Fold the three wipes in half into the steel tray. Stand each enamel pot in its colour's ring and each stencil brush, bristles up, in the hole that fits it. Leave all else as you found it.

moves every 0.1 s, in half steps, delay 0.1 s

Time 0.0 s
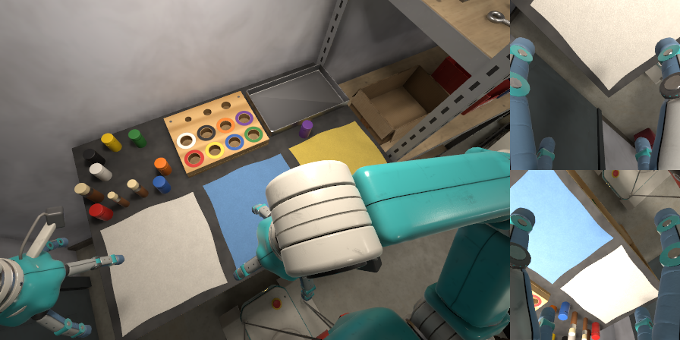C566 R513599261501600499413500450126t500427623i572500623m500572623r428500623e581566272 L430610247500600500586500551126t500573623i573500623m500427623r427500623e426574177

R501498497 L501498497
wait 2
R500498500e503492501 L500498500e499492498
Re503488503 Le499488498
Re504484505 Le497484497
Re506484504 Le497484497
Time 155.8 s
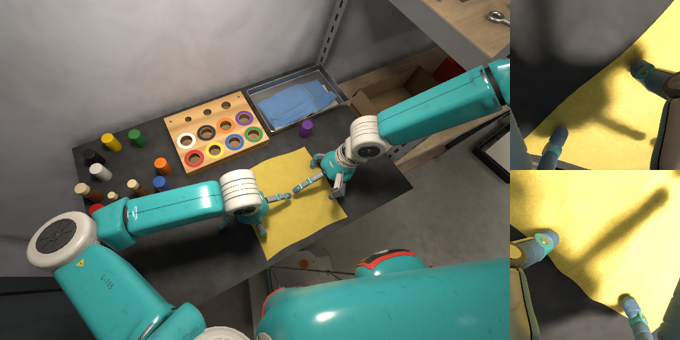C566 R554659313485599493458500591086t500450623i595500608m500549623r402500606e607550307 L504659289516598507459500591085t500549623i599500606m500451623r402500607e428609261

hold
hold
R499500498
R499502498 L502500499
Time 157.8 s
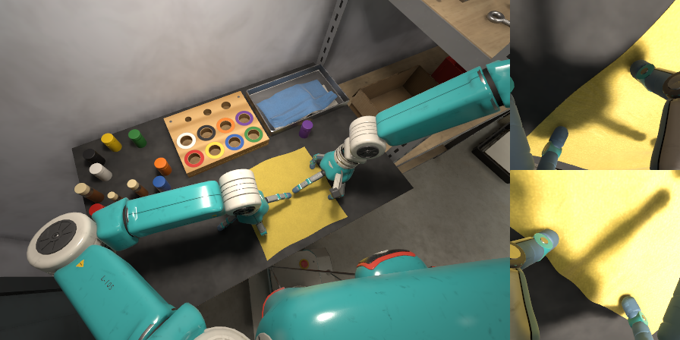C566 R554660313485599493458500591086t500450623i595500609m500549623r402500606e606550308 L504660289516598507459500591085t500549623i600500605m500451623r402500607e428609261

hold
Li499500501
Lm500496501
hold
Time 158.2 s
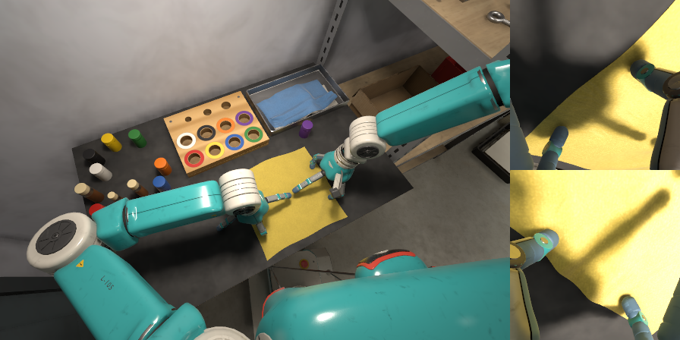C566 R554660313485599493458500591086t500450623i595500609m500549623r402500606e606550308 L504659289516598507459501591085t500549623i600500605m500451623r402500607e428609261

Li499500501m500495500
Lt500490500m500497500
Lt500482502i499500501m500499500
Lt500490504m500501500
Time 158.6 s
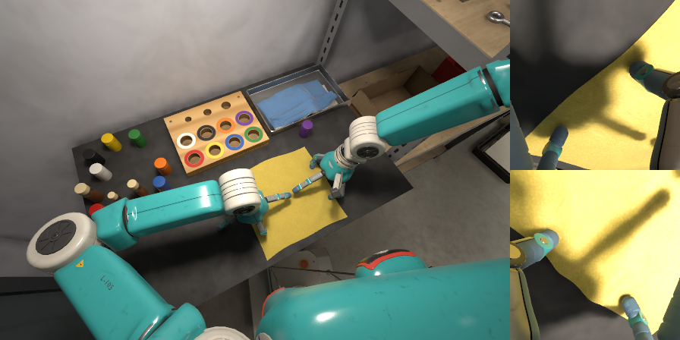C566 R554660313485599493458500591086t500450623i595500609m500549623r402500606e606550308 L504659290516598507459500591082t500545624i599500606m500450623r402500607e428609261

Lt500493503m500514500
Lt500500498m500506503
L502506495t500489497m500507503
Lt500479499m500503501
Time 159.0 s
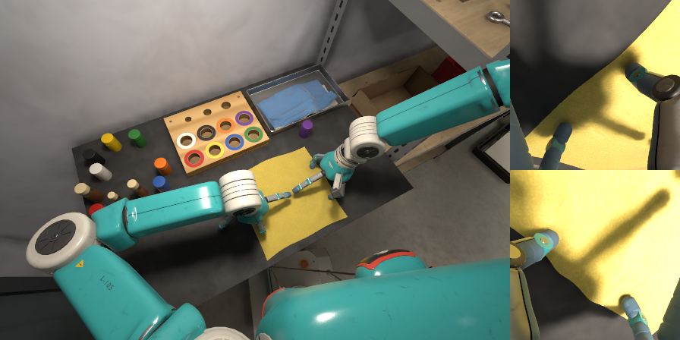C566 R554660313485599493458500591086t500450623i595500609m500549623r402500606e606550308 L504659289516598508459500591069t500541625i599500606m500459625r402500607e428609261

Lt500488503m500508499
Lt500489502m500513499
Lt500491497
Lt500482498
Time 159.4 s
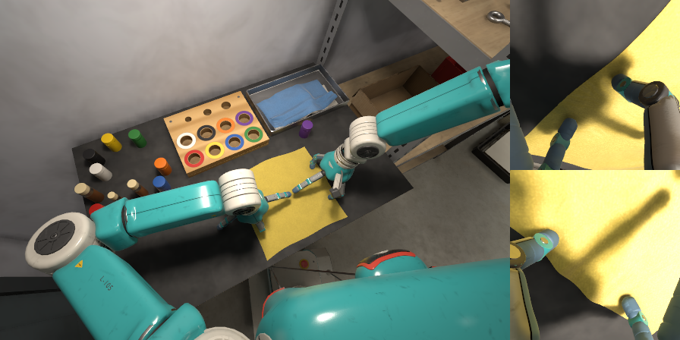C566 R554660313485599493458500591086t500450623i595500609m500549623r402500606e606550308 L504659290516598509459499591046t500529627i599500606m500469624r402500607e428609261

Lt500484498
R500502500500500500500 Lt500486499
Lt500489498
hold
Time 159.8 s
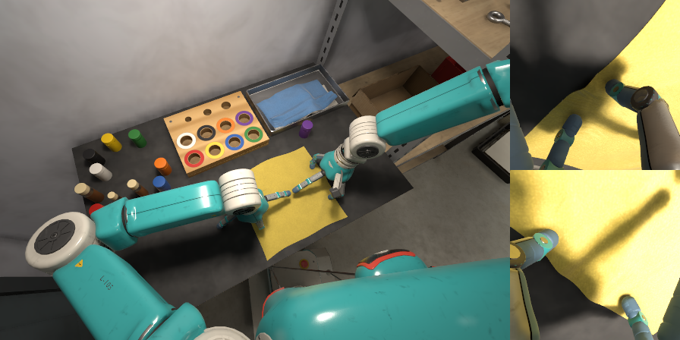C566 R554660313485599493458500591086t500449623i595500609m500549623r402500606e607550308 L504659291515598509459498591036t500522627i599500606m500472624r402500607e428609261

Rm500502501
Rt500514500m500489501
Rt500516503m500500501
R501502497t500510504m500495500
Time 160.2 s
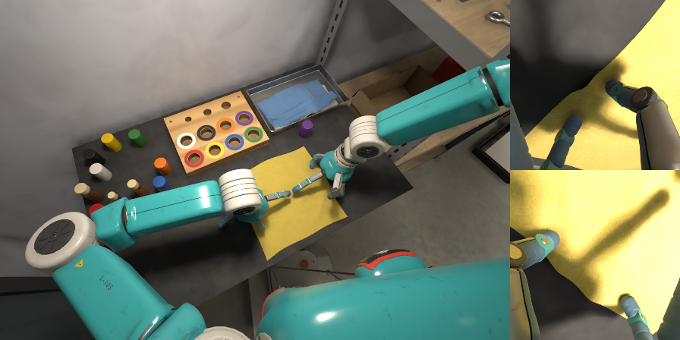C566 R554660313485599493458500591080t500454624i595500609m500548623r402500606e607550308 L504659291515598510459498591036t500522628i599500606m500472624r402500607e428609261

Rt500503501m500488500
Rt500498498m500494503
Rt500514497m500494502
Rt500516502m500499500
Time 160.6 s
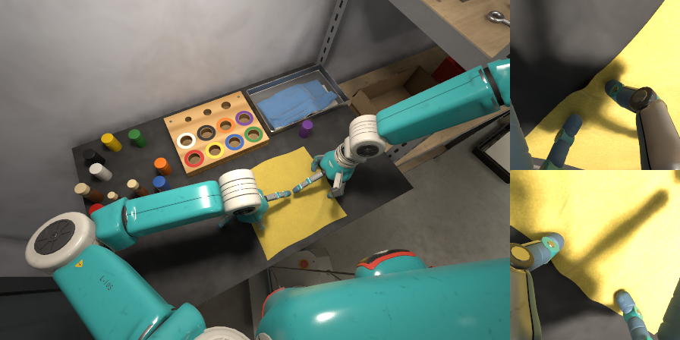C566 R554659313484599493458500591068t500457624i595500609m500539624r402500606e607550308 L504659291515598509459498591036t500522627i599500606m500472624r402500607e428609261

Rt500511504m500491499
Rt500510503m500488500
Rt500513497
Rt500519498
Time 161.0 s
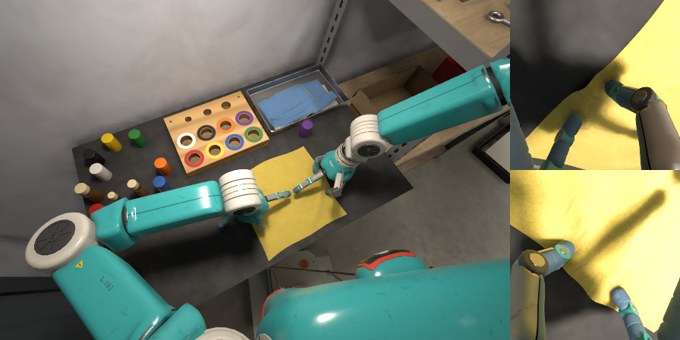C566 R554659313485599492458501591049t500467627i595500609m500530624r402500606e607550308 L504659290515598509459498591036t500522627i599500606m500472624r402500607e428609261

Rt500519498
Rt500517498
hold
hold
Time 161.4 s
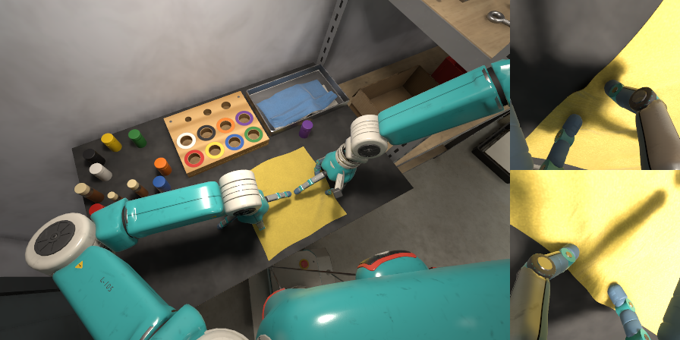C566 R554659312486599491458502591043t500471628i595500609m500527625r402500606e608550308 L504659290515598509459498591035t500521627i599500606m500472624r402500607e428609261

hold
hold
R495504508t500505494i499500502m500498499r502500502 L502504493494500500500t500504495i497500502m500503499r501500502
R495500508506502500500t500496493m500506499 L502500493493500503500t500513494m500495499
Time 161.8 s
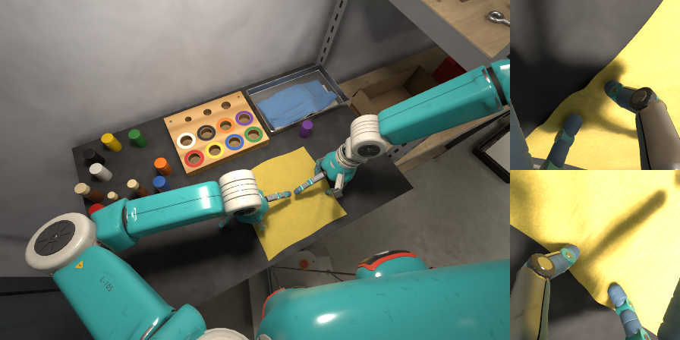C566 R554659313485599491458502591037t500477626i596500608m500527624r402500606e608550308 L504659290515598508459499591034t500521626i598500607m500473624r402500607e428609261

R495498504507500495500t500480494i500500501m500515499r502500502 L502498495493500505500t500524493i498500502m500486499
R497494499507500495500t500473498m500525499 L502496495496500506500t500527498m500477500
R500496500507502495500t500480501i501500499 L502496495496502506500t500520501m500479500
R499498503504500494500 L501498497494502507500t500510502
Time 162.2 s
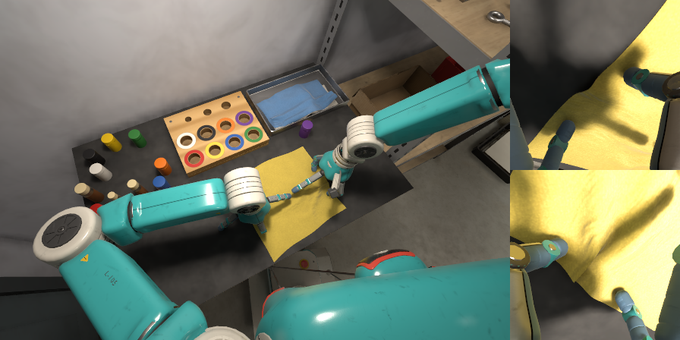C566 R554659313489599496458499591080t500452622i596500609m500546623r404500608e604549306 L505659289511599504459501591080t500549622i596500608m500455624r404500608e430609264

R497498503504500494500 L500498496494500507500
R496498501504500494500 L502498495496500508500
R497498503504500494500 L504498492496500508500
R495500504504502494500 L503500490496500506500
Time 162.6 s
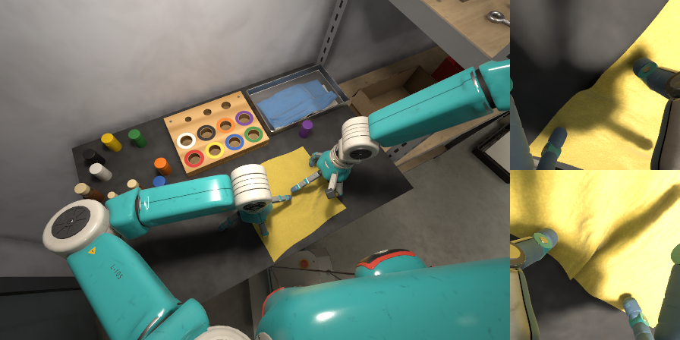C566 R553659315494600499458499591089t500449623i595500610m500551623r404500608e600548304 L505659288505600500459502591090t500552623i596500609m500449623r404500608e433609267

L502498495497500503500
R499498498501500497500 L501498497
hold
hold
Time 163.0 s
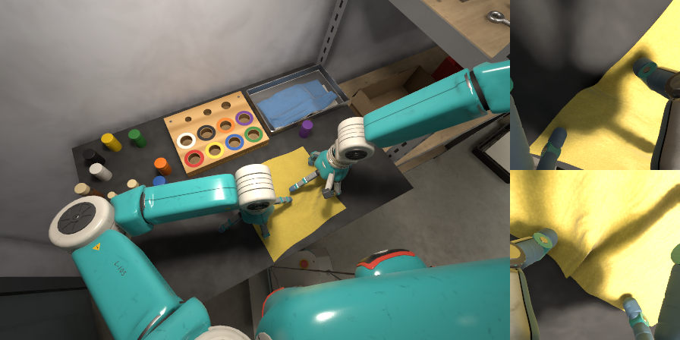C566 R553659315496600500459498591089t500449623i595500610m500551623r404500608e598548303 L505659287504600499459502591090t500552623i596500609m500448623r404500608e434610268

R500498500t500506500m500495500 Lt500498500m500501500
R501498502m500494500 L501498497501498502500
R501498502499500498500 L503498497t500499500
Rt500503500m500495500 L505496496503498501500
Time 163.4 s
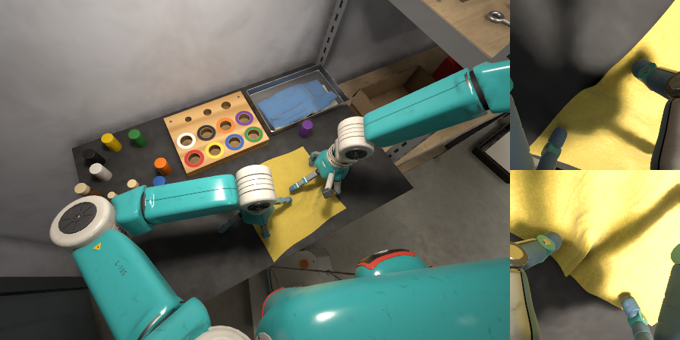C566 R553659315496600500459499591079t500454623i595500610m500547623r404500608e599549304 L505659287503600500458502591088t500550623i596500609m500449623r404500608e434610269

R498498501t500499500m500499500
Rt500504500i501500499m500493500r501500501 L503498497
R500496500497498499500t500502500m500498500r500500501
Rt500505500m500492500r501500501
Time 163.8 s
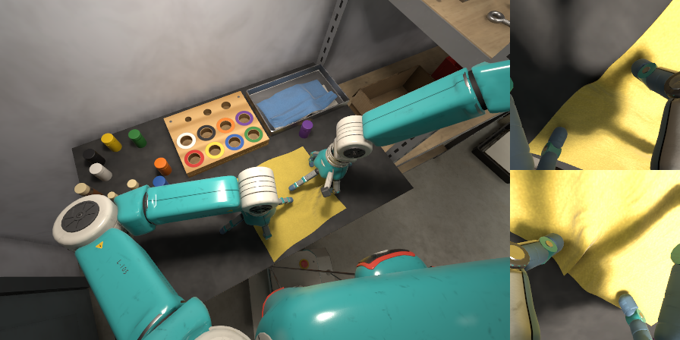C566 R552659316497600498458500591072t500457623i595500610m500542623r403500608e599549304 L506659287503600501458501591088t500550623i596500609m500449623r404500608e435610269

R502498499500500500500t500501500i502500498m500501500r499500500
hold
Rt500499500
Rr499500499 L500498500
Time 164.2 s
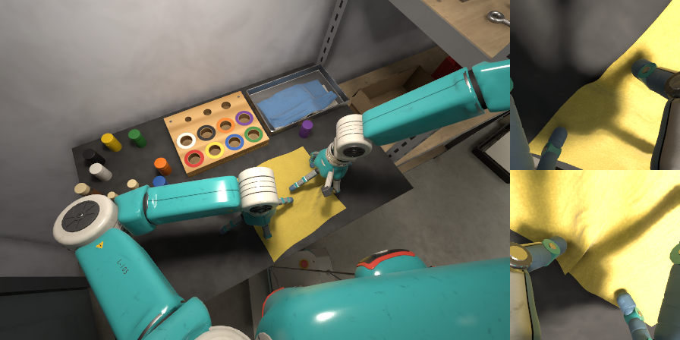C566 R553659316497600498458500591071t500458623i595500610m500542623r404500609e599550304 L506659287503600501458501591088t500550623i596500609m500449623r404500608e435610269

R499502498 L500500500
R499506498 L500504500
R500506500 L501506497
R499508498 L501506497
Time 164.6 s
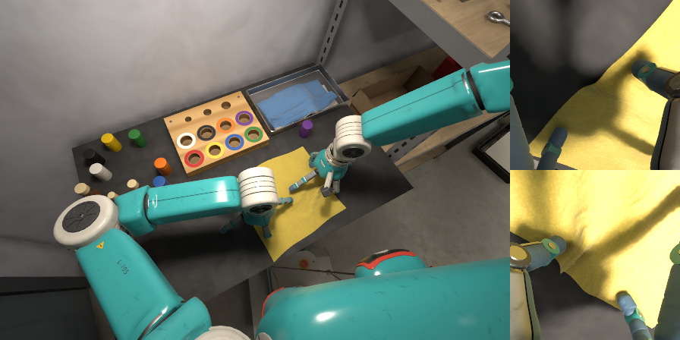C566 R552660316497600499458500591072t500457623i595500610m500542623r403500608e599550305 L506660287503600501458501591088t500551623i596500609m500449623r404500608e435611269

Rm500501501 L500508500t500497500m500505500
L500508500t500493500i496500503m500510500r504500503
Li495500504r505500504
L500506500t500495500i495500504m500509500r505500504
Rt500500501m500502501 Li495500504m500507501r505500504
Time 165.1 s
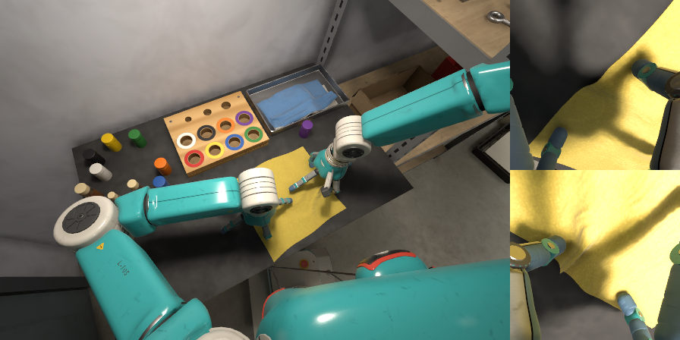C566 R552660316497600499458500591072t500457623i595500610m500542623r403500608e599550305 L506660287503600501458501591087t500550623i592500612m500450623r408500612e435611269

Lt500496501i495500504m500505501r505500504
Lt500497501i497500502m500504501
Li499500500r501500500
Rt500499501 L501506497t500498500i502500498m500503500r498500498
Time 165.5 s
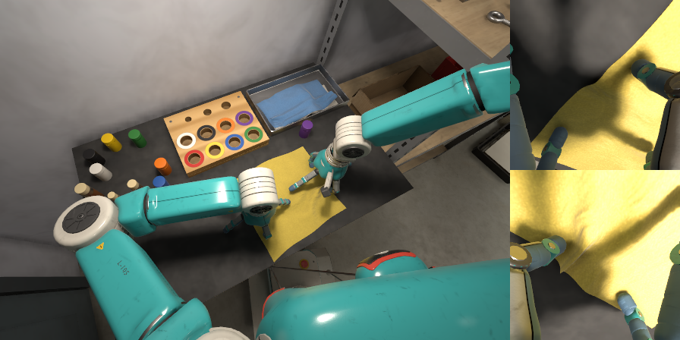C566 R553660316497600499458500591072t500457623i595500610m500542623r403500608e599550305 L506660287503600501458500591087t500550623i588500615m500450623r412500615e435611269

Rm500503501 Li504500497r496500497
Li504500497r496500497
R499506498 L500506500501500502500t500498500i504500498r497500498
R500506500497500499500t500499500 Li503500498m500502501r497500498
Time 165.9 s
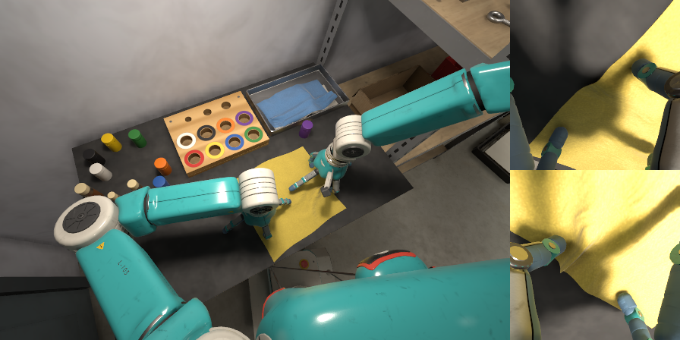C566 R552660316497600498458500591072t500457624i595500610m500542623r403500608e599550305 L506660287503600501458500591087t500550623i592500612m500450622r408500612e435611269

hold
hold
R501508497m500504501 Li501500499
hold
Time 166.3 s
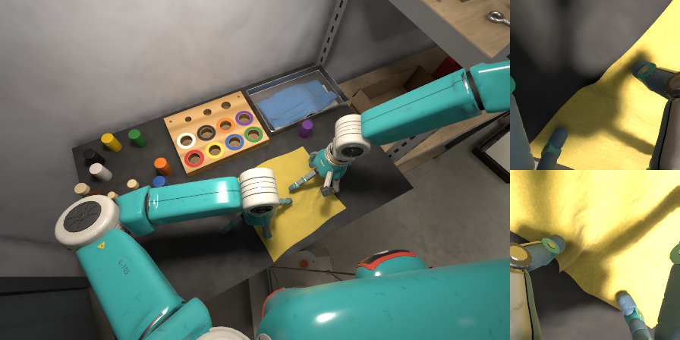C566 R552660316497600498458501591072t500457623i595500610m500542623r403500608e599551305 L506660287503600501458500591087t500550623i594500610m500450623r406500611e435611269

Rm500505501 Lr499500499
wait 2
R501506497t500505500m500496501 Lt500495500m500507500
Lt500490500i497500503m500514500r503500503
Rt500505500 Lt500485499i495500504m500522498r505500504
R501508497t500505500m500495500 Lt500485499m500523498r505500504
Rt500506500 Lt500486498i495500504m500523497r505500504
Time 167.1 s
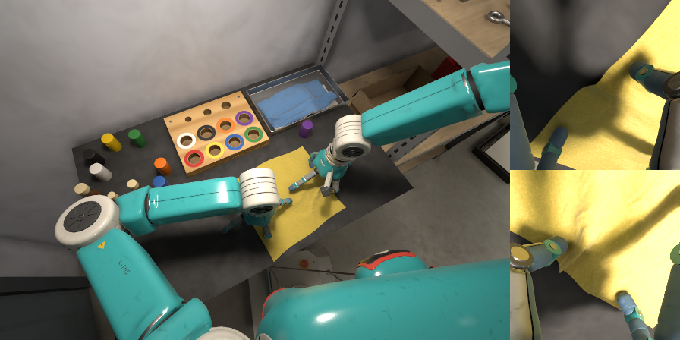C566 R552660316497600498458500591069t500459624i595500610m500542623r403500608e599550305 L506660287503600501458500591074t500544623i591500613m500456622r408500612e435611269

Rm500499500 Lt500486498i494500504m500520497r505500504
Rt500504499i501500499m500494500r501500501 Lt500485498m500515497r506500504
R501506497t500510498i499500501m500487498r504500504 Lt500484497i495500503m500511497
Rt500514496i496500503m500479496r505500504 L502506493t500485497i494500503m500509498
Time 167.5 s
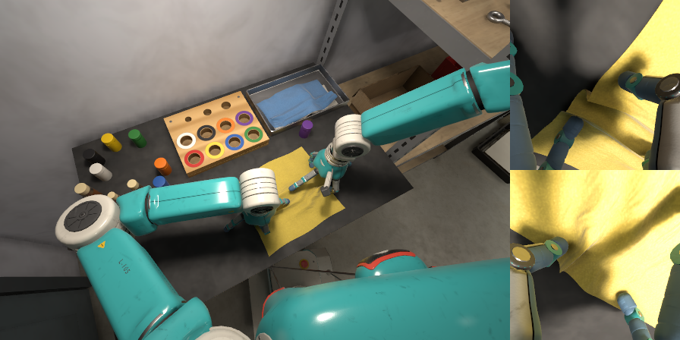C566 R552660316498600498458501591068t500460623i595500610m500542623r404500609e599551305 L506660288502600502458499591041t500533622i585500617m500478619r414500617e435611269

Rt500513497i494500505m500479496r505500504 Lt500488497i494500503m500508498r504500502
R502506495t500511497i494500505m500480495r505500504 Lt500489498i494500503m500506499r504500502
Rt500509498i495500504m500486496r505500504 L502504493t500491498i494500503m500506499r505500502
R500504500t500509499i495500503m500490498r505500504 L501504497t500493499m500505499r505500502
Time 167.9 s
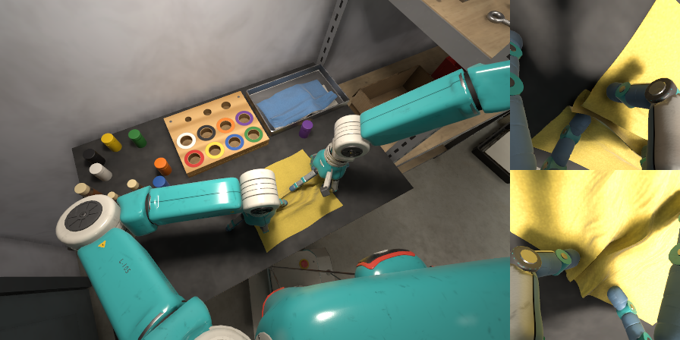C566 R553660316498600497458501591033t500474620i589500614m500521619r410500613e599551305 L506660287502600502458499591020t500520619i581500619m500487617r418500619e435611269

Rt500508499m500493499r506500504 L501506497t500494499m500505499r505500503
R499506503t500508499i498500502m500495500r505500503 Lm500505499r505500502
R499506503t500508498i495500503m500495499 Lt500494499m500505499
Rt500509498i494500503m500496499r504500502 Lt500493499m500505499r503500501
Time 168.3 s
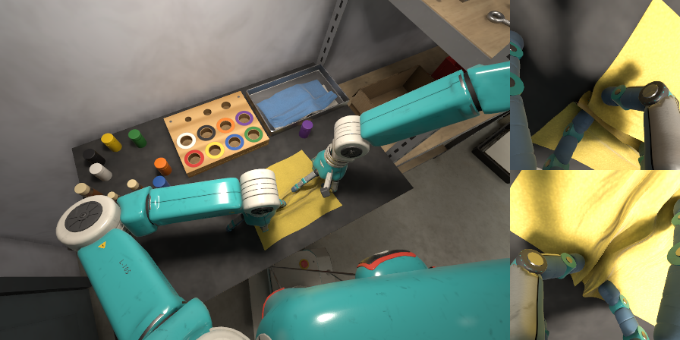C566 R553661315498600497458502591021t500479620i585500617m500513617r416500618e599552305 L506660287501600502458499591013t500517619i580500619m500490617r423500621e435611269

Rt500508498i496500502m500496499r504500502 Lt500493498m500505498
Rt500507499i497500502m500496499r505500503 L502508495t500492498m500505498
Rt500506499i496500502 Lt500493498m500505498
Rt500506499i497500502m500496499 Lt500494499
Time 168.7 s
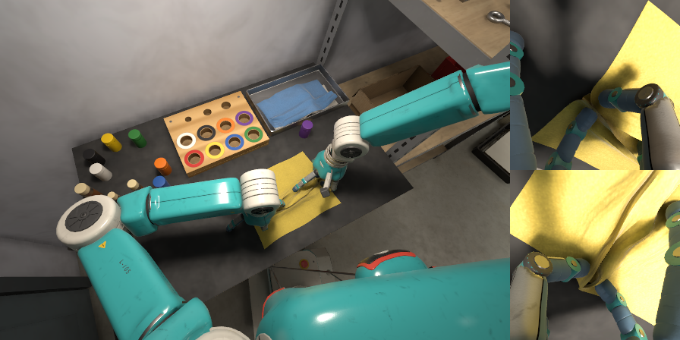C566 R553661315498600497458502591010t500486619i580500620m500509616r418500619e599552305 L506661287501600502458499591004t500512619i580500619m500495616r425500622e435611269

Rt500506499i499500500r504500502 Lm500504499
R499506503i499500500m500496499r503500502 L502506495t500494499
Rt500505499m500496499 Lt500493498m500505498
Rt500506499i498500501m500495499 L502506495t500492498m500506498
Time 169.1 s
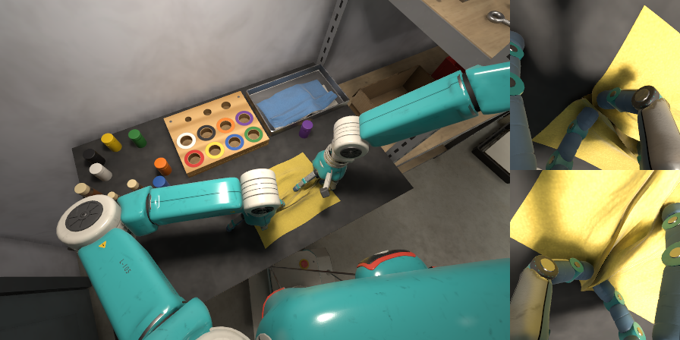C566 R553661315499600497458502591003t500489618i577500621m500506616r417500619e599552305 L506660288501600502458498591003t500512620i580500620m500495617r425500622e435611269

Ri498500501r502500501 Lt500492497m500506497
Rt500506499m500495499r501500500 Lt500492497m500507497
Rt500507498m500494498 Lt500492496
R499506503r502500501
R499506503t500508498m500493497r504500502 Lt500491496m500507496
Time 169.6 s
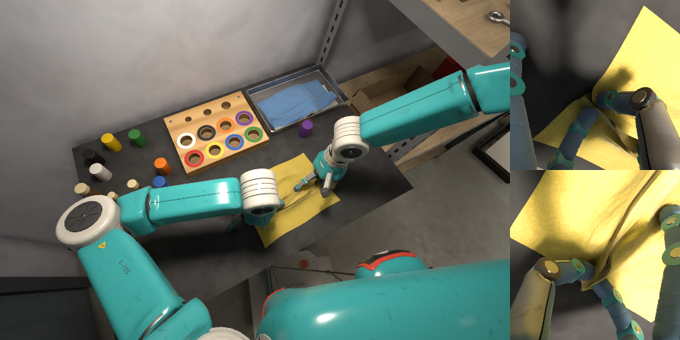C566 R553661315498600497458502591000t500491620i576500622m500505618r418500619e599551305 L506660287501600502458498591001t500511621i579500620m500496618r425500622e435611269

Rr505500502 L502506495
R499506503r504500502
R499506503t500508496m500491495r504500502
Rr504500502
R499504503 Lm500508496
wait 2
Lm500508495
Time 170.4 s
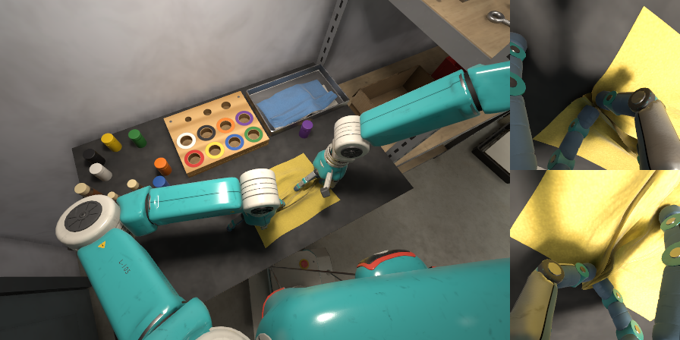C566 R553660315498600497458502591000t500492620i576500622m500506619r421500620e599551305 L506660287502600502458499591001t500511621i578500621m500496618r425500622e435611269

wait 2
L501508497t500493497i499500500m500505497r498500499
L500506500t500503500i506500497m500493501r490500495
R499506503 L499504503t500515502i508500496m500479504r487500493
L497504503t500519503i511500493m500475505r484500490
L498504505t500522503i511500492m500479504r487500491
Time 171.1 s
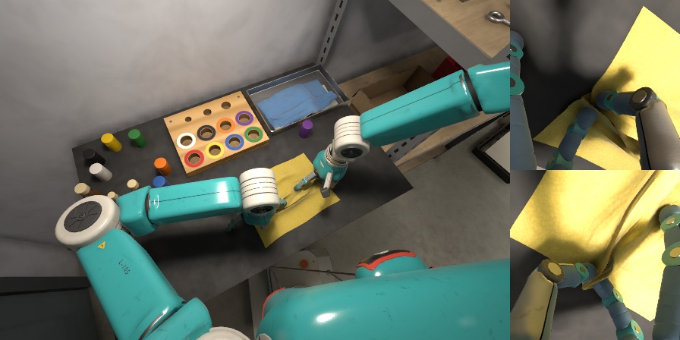C566 R553660315498600497458502591000t500492620i576500622m500506619r421500620e599551305 L506660288502600502458499591013t500514620i584500618m500487620r415500617e435611269

L496506508500498500500t500520503i510500492m500482503
L496506508t500518503i508500494m500483503r495500496
L496506508t500516503m500483503
L496506506t500514503m500484503
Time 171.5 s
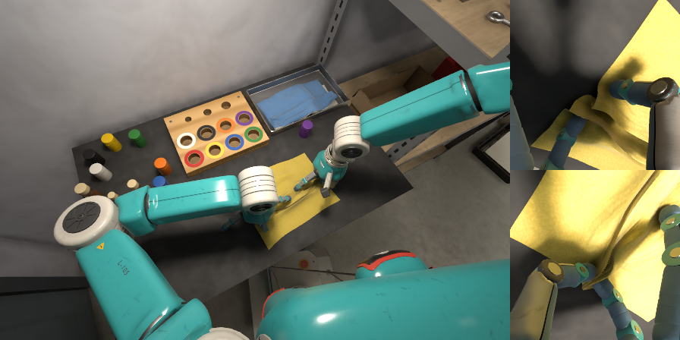C566 R553660315498600497458502591000t500492620i576500622m500506619r422500620e599551305 L505660289502600502457499590039t500528621i595500609m500476621r404500609e435610269

L496506506t500509502m500491503
L496506506t500498500i499500501m500503500r501500501
L495506508t500491498i496500503m500512497r504500503
L495506508t500488497i494500505m500518495r506500505
